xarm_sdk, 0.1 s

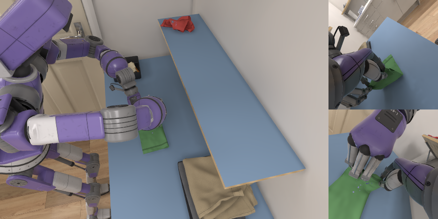R 513 44 870, 18 8 -98, -2 100 8, 2, tips 19 44 122, 23 59 126, 4 65 125, -13 68 122. L 424 43 870, 21 4 -98, -3 100 4, 4, tips 16 -42 124, 20 -57 124, 4 -65 125, -12 -68 122. Base. Camera 416 -625 1700, 13 64 -76, 97 -23 -3
right.set_servo_cartesian([512.7, 43.9, 869.9, 175.2, 10.4, -179.9])
right.set_gripper_position(21)
right.move_thumb(19.4, 44.3, 122.3)
right.move_index(23.1, 58.9, 125.6)
right.move_middle(3.9, 64.6, 125.3)
right.move_ring(-12.9, 68.3, 121.8)
left.set_servo_cartesian([423.9, 43.3, 869.7, 177.7, 12.3, -178.7])
left.set_gripper_position(36)
left.move_thumb(15.8, -41.8, 123.6)
left.move_index(20.4, -56.5, 123.8)
left.move_middle(3.9, -65.0, 125.4)
left.move_ring(-12.4, -67.7, 121.9)
base.move(0.0, 0.0, 0.0)

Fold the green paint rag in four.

right.set_servo_cartesian([513.3, 22.0, 868.3, 173.2, 10.0, -180.2])
right.set_gripper_position(0)
right.move_thumb(19.0, 52.7, 119.7)
right.move_index(21.1, 45.6, 120.6)
right.move_middle(3.9, 64.5, 125.3)
left.set_servo_cartesian([424.0, 22.3, 868.3, 174.8, 12.0, -179.3])
left.set_gripper_position(0)
left.move_thumb(20.3, -59.7, 116.2)
left.move_index(19.9, -42.3, 117.8)
left.move_middle(3.9, -64.9, 125.5)
base.move(-0.1, -0.2, 0.0)
